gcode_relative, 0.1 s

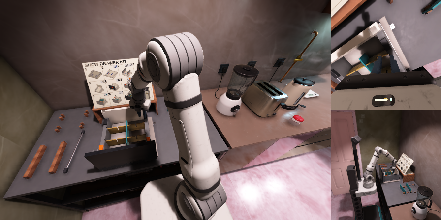R 522 168 179, 1 2 -100, -43 -90 -2, 22. Base. Camera 2 133 739, 68 -15 -71, -21 -98 0

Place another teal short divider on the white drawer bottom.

G91 G1 X11.9 Y-22.9 Z-0.6 A0.1 B0.2 C-4.8 S21.8
